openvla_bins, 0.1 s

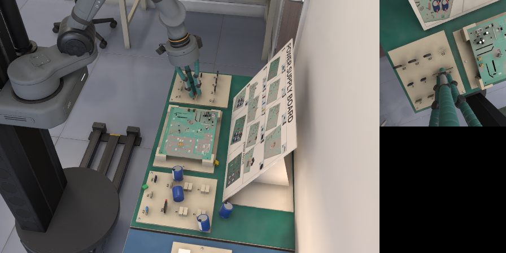R 16 -121 1415, 23 71 67, 22 63 -75, 15. Base. Camera 1775, 0 -68 -73

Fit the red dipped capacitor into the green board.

128 127 127 128 128 128 25 128 128 128
